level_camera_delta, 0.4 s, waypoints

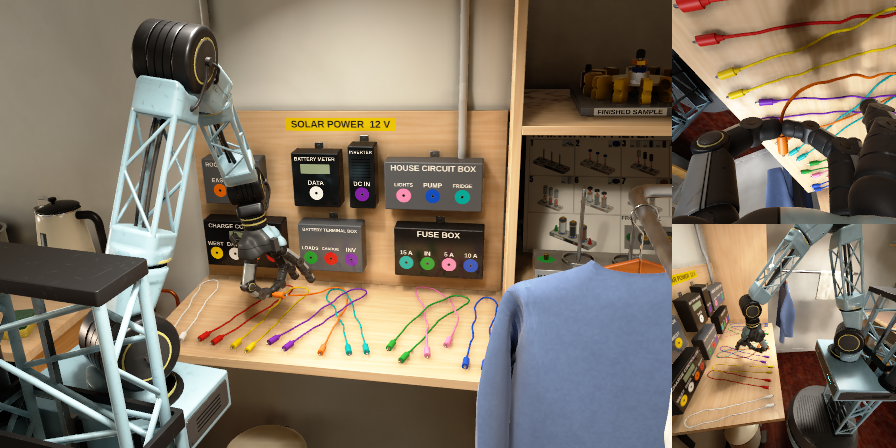R -192 723 1457, 15 99 -5, 67 -7 74, 0, tips 0 -14 158, 30 105 171, 0 6 161, -30 105 171. Base. Camera 836, -2 35 94, 100 5 0

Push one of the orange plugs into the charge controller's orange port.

R469498525497443502500t500517489i500497502m500474480r500498501 B500500500
